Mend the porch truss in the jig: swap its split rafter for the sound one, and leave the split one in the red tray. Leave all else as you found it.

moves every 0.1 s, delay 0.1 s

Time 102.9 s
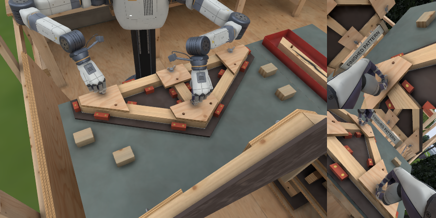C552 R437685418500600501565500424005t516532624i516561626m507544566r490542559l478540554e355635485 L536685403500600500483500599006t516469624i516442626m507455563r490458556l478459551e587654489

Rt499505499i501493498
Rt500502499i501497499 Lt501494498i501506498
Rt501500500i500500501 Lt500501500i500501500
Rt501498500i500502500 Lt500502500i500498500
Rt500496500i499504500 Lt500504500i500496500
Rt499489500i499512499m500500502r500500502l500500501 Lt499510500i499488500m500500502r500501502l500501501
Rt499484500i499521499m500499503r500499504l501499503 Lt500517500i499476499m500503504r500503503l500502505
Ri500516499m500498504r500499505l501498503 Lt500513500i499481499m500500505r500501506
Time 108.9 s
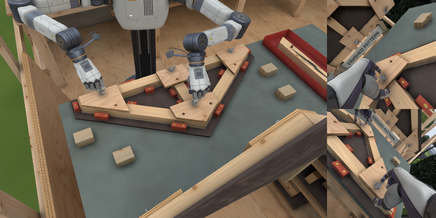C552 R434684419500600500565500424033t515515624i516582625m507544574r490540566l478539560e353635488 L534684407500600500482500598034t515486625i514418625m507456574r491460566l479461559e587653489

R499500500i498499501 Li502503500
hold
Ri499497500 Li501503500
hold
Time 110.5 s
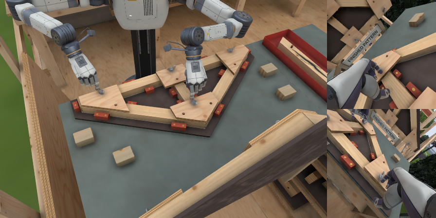C552 R429684428500600500564500423031t515515624i514577625m507544574r490540566l478539560e347637496 L534684417500600500483500599032t515486625i516423625m507456574r491460566l479461559e592654494

R516500505i501498499e506494492 L517500498
R517501500i502499499 L515501493i498500501
R516501496i502501500 L513502488
R514500491i501503501 L508501484i498496501
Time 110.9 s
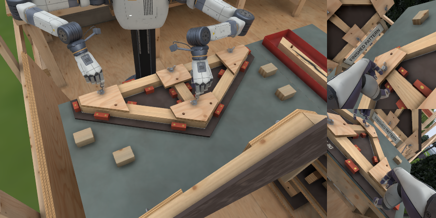C552 R434684429500600500564500423029t515515624i516574624m507544574r490540566l478539560e350635492 L539684415500600500483500599030t515486625i515426626m507456574r491460566l479461559e594654496

R510501486i500505501 L502501483i499495500
R505501483i500506500 L497501484i499494500e491496490
R500501483i500506500 L492501486
R494501485i499506500 L488501489i500495500
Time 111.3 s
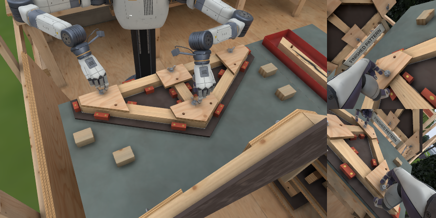C552 R437684423500600501565501424031t515515624i516577625m507544574r490540566l478539560e353634488 L539684409500600500482500598032t515486625i514422626m507456574r491460566l479461559e591653492

R490501487 L485500493i500496499
R487500491i499504500 L484500498
R485500495i499503500 L484500503
R483500500 L486500508i502499500
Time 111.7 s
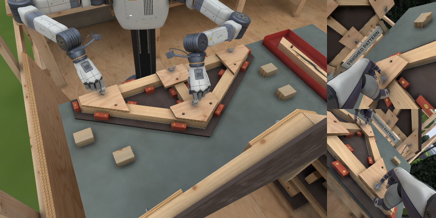C552 R433684419500600501565500424033t515515624i516582625m507544574r490540566l478539560e352635489 L533684407500600500482500598034t515486625i513418625m507456574r491460566l479461559e587653489

R484500504i498500500 L488500512i502501500
R487500509i498498500 L492500514
R490500513i499496500 L498499516i502504501
R495500516i500495500 L504499516i501506501
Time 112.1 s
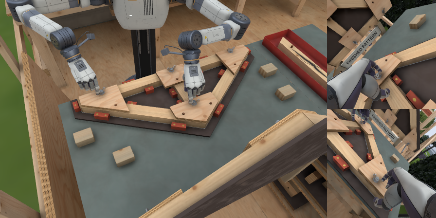C552 R427684422500600500564500424034t515515624i514585625m507544574r490540566l478539560e348636494 L529684412500600499483501598036t515486625i515415625m507456574r491460566l479461559e588654490

R500500516i500494500 L508500514
R505500515i501493500 L511500511i500508500
R510500513i501492500 L515500507i500508500
R514500510i502493500 L517500501
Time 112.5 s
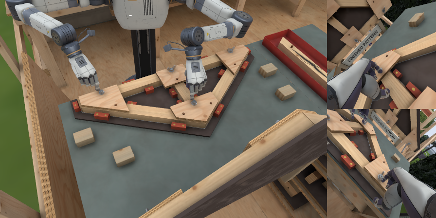C552 R429684428500600500564500423031t515515624i514579625m507544574r490540566l478539560e347637496 L534684417500600500483500599032t515486625i516423626m507456574r491460566l479461559e592654494

R517500506e506494492 L517501497i499504499
R517500500 L515501492
R516500495 L512501487i498499499
R514501490i501502501 L508501484i498496500
